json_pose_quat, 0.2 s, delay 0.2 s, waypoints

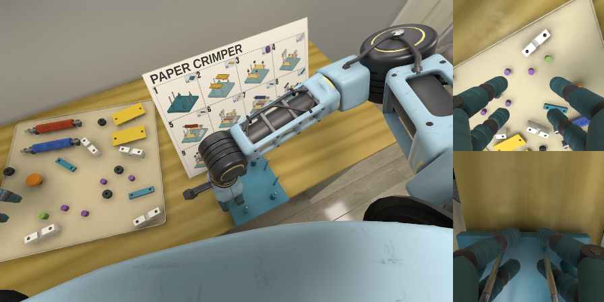R 272 -48 42, 0 -1 -100, 97 25 0, 14, tips 19 -15 131, 19 15 131, -19 17 131, -19 -17 131. L 304 382 195, 0 0 -100, 47 88 0, 40, tips 19 28 131, 19 -28 131, -19 -28 131, -19 28 131. Base. Head -13 63. Camera 116 -19 601, 44 -10 -89, -22 -98 0
{"right": {"position": [0.272, -0.048, 0.042], "rotation": [0.000, 0.614, 0.789, -0.003], "gripper": 0.014, "thumb": [0.019, -0.015, 0.131], "index": [0.019, 0.015, 0.131], "middle": [-0.019, 0.017, 0.131], "ring": [-0.019, -0.017, 0.131]}, "left": {"position": [0.304, 0.382, 0.195], "rotation": [0.000, 0.241, 0.970, 0.000], "gripper": 0.040, "thumb": [0.019, 0.028, 0.131], "index": [0.019, -0.028, 0.131], "middle": [-0.019, -0.028, 0.131], "ring": [-0.019, 0.028, 0.131]}, "base": [0.000, 0.000, 0.000], "head": [-0.221, 1.101]}

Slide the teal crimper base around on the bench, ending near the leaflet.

{"right": {"position": [0.260, 0.000, 0.042], "rotation": [0.000, 0.616, 0.788, -0.001], "thumb": [0.019, -0.014, 0.131], "index": [0.019, 0.015, 0.132], "middle": [-0.019, 0.017, 0.132], "ring": [-0.019, -0.018, 0.132]}, "left": {"position": [0.304, 0.385, 0.193], "rotation": [0.001, 0.241, 0.970, -0.002]}, "base": [0.000, 0.000, -0.001], "head": [-0.214, 1.099]}
